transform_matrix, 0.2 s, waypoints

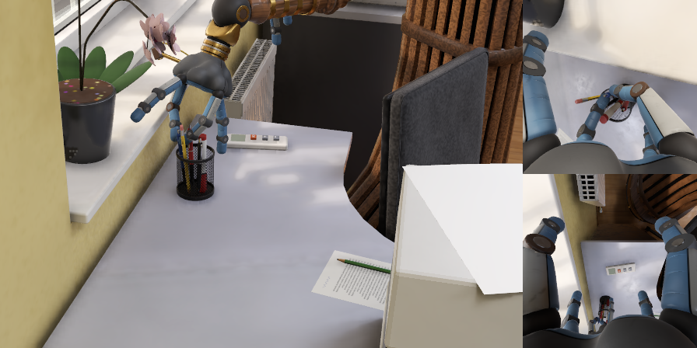R 516 -129 245, 0 0 -100, 0 100 0, 195, tips 0 -110 179, 109 0 179, 0 109 179, -109 0 179. L 858 130 132, 52 15 -84, 17 -98 -7, 5, tips 0 12 178, 129 0 169, 0 -13 178, -129 0 170. Camera 1607 1507 892, -50 -72 -48, -83 55 4
right matrix: -1.000 -0.001 -0.002 0.516 -0.001 1.000 0.000 -0.129 0.002 0.000 -1.000 0.245; gripper: 0.195; thumb: 0.000 -0.110 0.179; index: 0.109 0.000 0.179; middle: 0.000 0.109 0.179; ring: -0.109 0.000 0.179
left matrix: 0.839 0.174 0.516 0.858 0.112 -0.983 0.148 0.130 0.533 -0.066 -0.844 0.132; gripper: 0.005; thumb: 0.000 0.012 0.178; index: 0.129 0.000 0.169; middle: 0.000 -0.013 0.178; ring: -0.129 0.000 0.170

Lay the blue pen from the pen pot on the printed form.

right matrix: -1.000 -0.001 -0.001 0.516 -0.001 1.000 0.000 -0.129 0.001 0.000 -1.000 0.245
left matrix: 0.839 0.174 0.516 0.857 0.112 -0.983 0.148 0.130 0.533 -0.066 -0.843 0.146; gripper: 0.000; thumb: 0.000 0.006 0.174; index: 0.122 0.000 0.173; middle: 0.000 -0.002 0.172; ring: -0.121 0.000 0.174
